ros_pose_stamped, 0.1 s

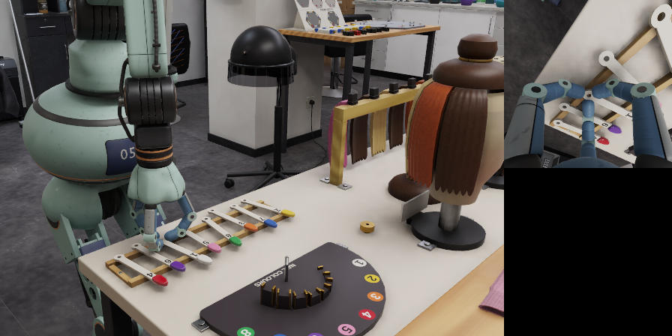R 369 -177 8, 0 0 -100, 99 11 0, 13, tips 0 -14 133, 13 8 132, -13 8 133. Base. Camera 995 -644 448, -62 70 -36, 75 67 1
pose: {position: {x: 0.3690, y: -0.1769, z: 0.0084}, orientation: {x: -0.666, y: -0.746, z: -0.001, w: 0.002}}
gripper: {position: 0.0131}
thumb: {thumb_x: 0.0000, thumb_y: -0.0135, thumb_z: 0.1328}
index: {index_x: 0.0128, index_y: 0.0075, index_z: 0.1319}
middle: {middle_x: -0.0130, middle_y: 0.0080, middle_z: 0.1334}
base: {forward: 0.0000, left: 0.0000, turn_left: 0.000}

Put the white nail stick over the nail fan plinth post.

pose: {position: {x: 0.3679, y: -0.1775, z: 0.0069}, orientation: {x: -0.667, y: -0.745, z: 0.000, w: 0.003}}
gripper: {position: 0.0000}
thumb: {thumb_x: 0.0000, thumb_y: -0.0094, thumb_z: 0.1297}
index: {index_x: 0.0074, index_y: 0.0040, index_z: 0.1284}
middle: {middle_x: -0.0044, middle_y: 0.0029, middle_z: 0.1278}
base: {forward: -0.0001, left: 0.0000, turn_left: 0.000}
